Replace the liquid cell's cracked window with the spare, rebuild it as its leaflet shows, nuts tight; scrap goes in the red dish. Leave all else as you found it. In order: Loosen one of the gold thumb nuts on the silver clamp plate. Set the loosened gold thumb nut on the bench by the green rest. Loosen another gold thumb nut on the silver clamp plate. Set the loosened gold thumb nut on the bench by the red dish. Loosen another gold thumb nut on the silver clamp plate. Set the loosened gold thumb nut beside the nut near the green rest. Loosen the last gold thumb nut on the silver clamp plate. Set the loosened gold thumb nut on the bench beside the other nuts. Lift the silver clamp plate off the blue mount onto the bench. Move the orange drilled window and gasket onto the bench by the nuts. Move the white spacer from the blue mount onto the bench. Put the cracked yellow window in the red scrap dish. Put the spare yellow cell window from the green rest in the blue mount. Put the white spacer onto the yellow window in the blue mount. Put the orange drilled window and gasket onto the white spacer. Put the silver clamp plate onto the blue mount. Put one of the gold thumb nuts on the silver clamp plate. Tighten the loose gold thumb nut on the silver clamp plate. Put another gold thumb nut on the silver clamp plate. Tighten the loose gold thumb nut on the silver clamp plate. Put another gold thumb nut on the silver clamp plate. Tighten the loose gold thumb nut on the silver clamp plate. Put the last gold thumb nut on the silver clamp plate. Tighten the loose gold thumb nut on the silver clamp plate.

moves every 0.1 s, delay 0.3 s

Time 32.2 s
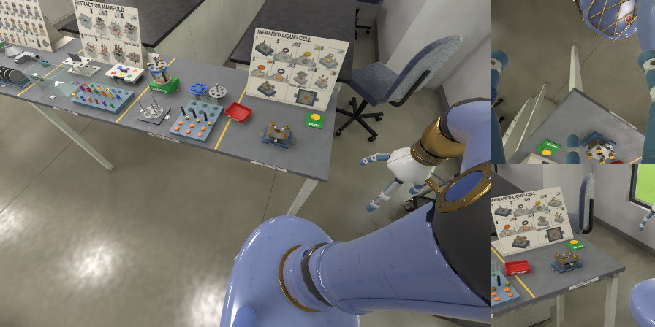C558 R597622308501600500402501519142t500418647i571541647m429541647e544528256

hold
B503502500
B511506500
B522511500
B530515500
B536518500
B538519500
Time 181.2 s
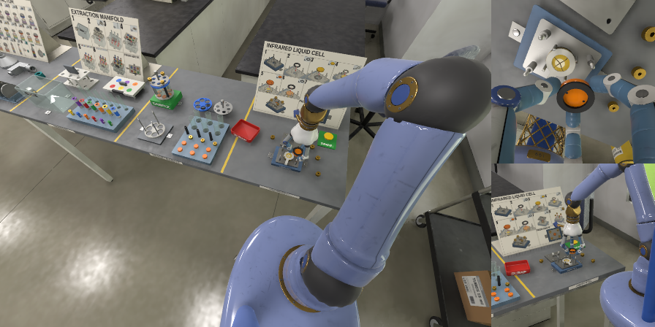C558 R556654360500600500595500468036t500476647i524514646m477513647e559541298

R528501482
R517503489
R508505495
R503504499
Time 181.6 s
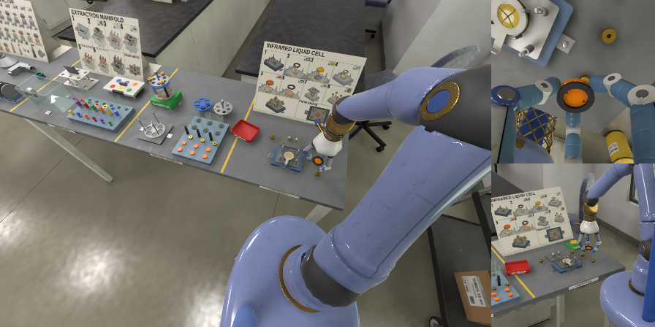C558 R572654349500600500595500468036t500476647i524514646m477513647e564537290

hold
R500500500
hold
R500502499
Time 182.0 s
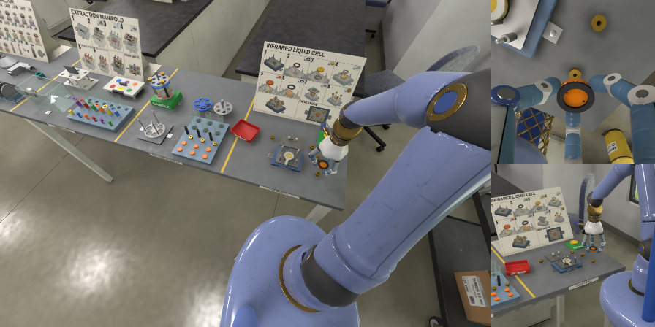C558 R576656347500600500595500468036t500476647i524514646m477513647e566538289

R500514498
R501526497
R500527498
R500521499
R500513499501500500500m510496496
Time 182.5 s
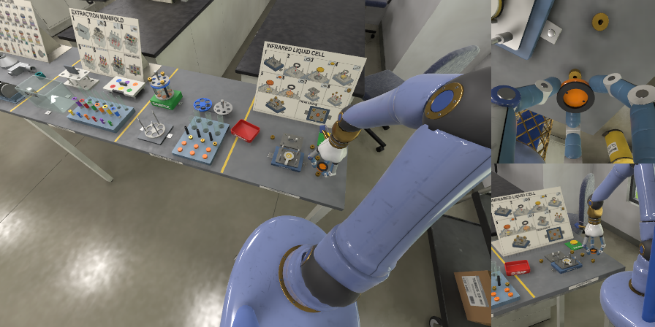C558 R576660346500600500595500468036t500476647i524514646m477513647e567538290

R500507499
R500503499
R500501500
hold
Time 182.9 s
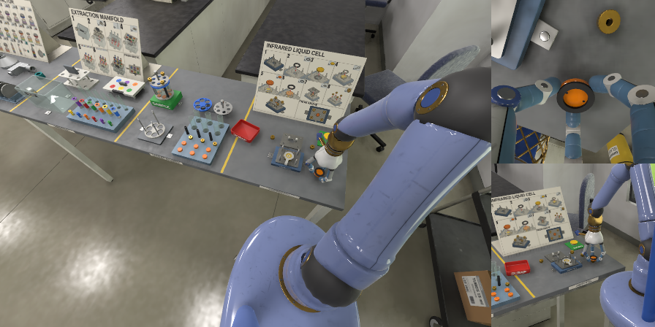C558 R576669346500600500595500468036t500476647i524514646m478513647e569542296

hold
Rt500505499i493496498m507497498
Rt500502499i498499499m502499499
Rt500499500i501500500m499500500
Rt500499500i501501500m499501500
Rt500498500i501501500m499501500
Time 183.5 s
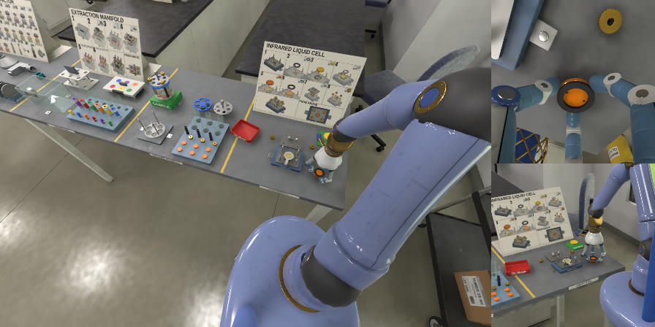C558 R576669346500600500595500468037t500476647i525514647m478514647e570543296

Rt500497500i502501500m498501500
Rt500493500i505503500m495502500
Rt500493500
Ri502501500
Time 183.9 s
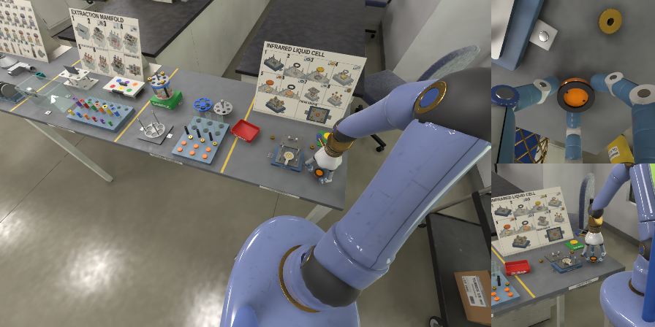C558 R576669346500600500595500468041t500474647i527515647m476515647e570542296

Ri499499500
Ri498499500
R500497500
R500493500
R500487500
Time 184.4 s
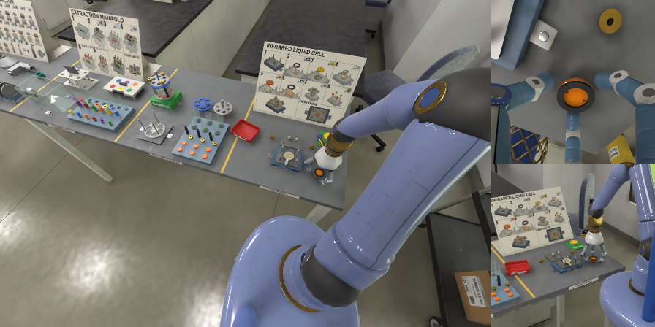C558 R576669346500600500595500468052t500467647i530517647m471517647e570542296

R500483500
R500488500
R500496500
hold
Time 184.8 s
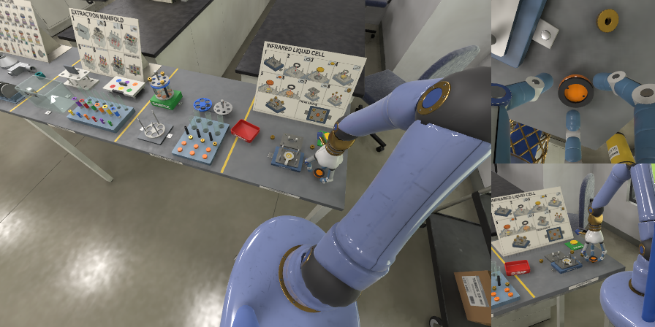C558 R576666346500600500595500468051t500467647i529516647m471517647e569541294

hold
R494484501501503500500t500504500i497499500m503498500
R486471503503507499500t500509500i492496500m508495500
R468478506507515498500t500513500i489494500m511494500e477487483
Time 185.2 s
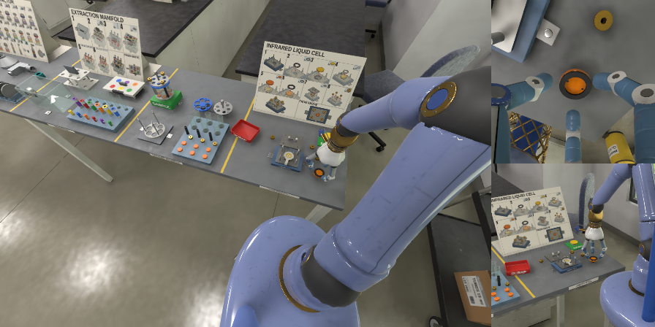C558 R576663346500600500595500468051t500467647i529516647m471517647e568540292

R452492510511523498500t500513500i489494500m511493500
R445499512513526499500t500511500i489494500m511494500
R446501511513525500500t500504499i495497498m506497498
R460506508510519501500t500502499i498499499m503499499
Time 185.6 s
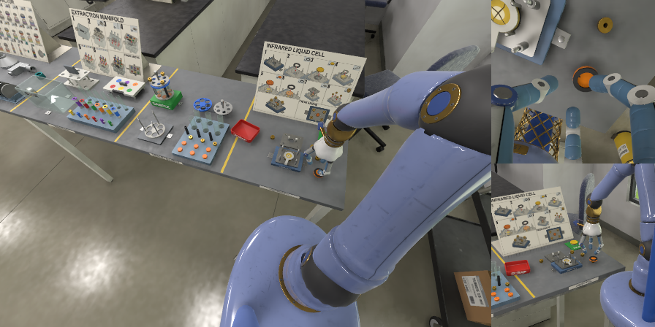C558 R569655348502600506590501457036t500475647i523513647m477513647e561535287

R477510504506511501500t500502499i498498499m503499499
R490507502503505501500t500506498i494496498m506496498
Rt500501501i498499501m501499501
R500500500t500501500i498499499m503498499
